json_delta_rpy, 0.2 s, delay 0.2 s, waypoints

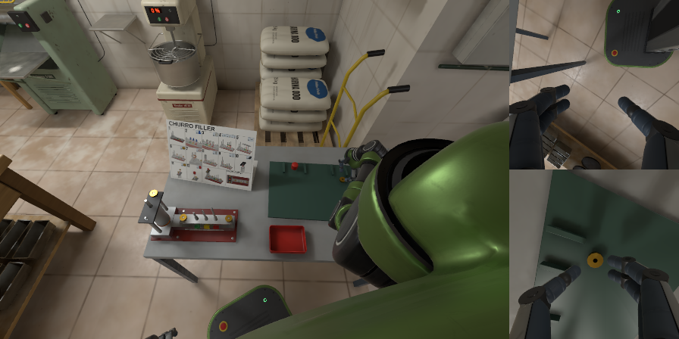R 399 -696 884, -5 1 -100, -99 11 5, 38, tips 0 -28 145, 12 27 146, -12 27 147. L 138 215 893, 27 -2 -96, -96 7 -27, 70, tips 0 44 145, 12 -43 147, -12 -43 147. Base. Head -28 54. Camera 95 -36 1731, 51 -27 -81, -47 -88 0

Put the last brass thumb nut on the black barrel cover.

{"right": {"position": {"x": 0.6, "y": 1.1, "z": 0.0}, "rotation": {"roll": -0.1, "pitch": -0.3, "yaw": 0.6}, "thumb": {"thumb_x": 0.0, "thumb_y": 0.1, "thumb_z": -0.2}, "index": {"index_x": 0.0, "index_y": 1.5, "index_z": 0.2}, "middle": {"middle_x": 0.0, "middle_y": -0.2, "middle_z": 0.0}}, "left": {"position": {"x": 0.0, "y": 0.3, "z": -0.1}, "rotation": {"roll": -0.1, "pitch": 0.0, "yaw": 0.0}, "grip": 0.56, "thumb": {"thumb_x": 0.0, "thumb_y": -0.2, "thumb_z": 0.0}, "index": {"index_x": 0.0, "index_y": -0.4, "index_z": 0.0}, "middle": {"middle_x": 0.0, "middle_y": -0.4, "middle_z": 0.0}}, "base": {"forward": 0.1, "left": 0.0, "turn_left": 0.0}}
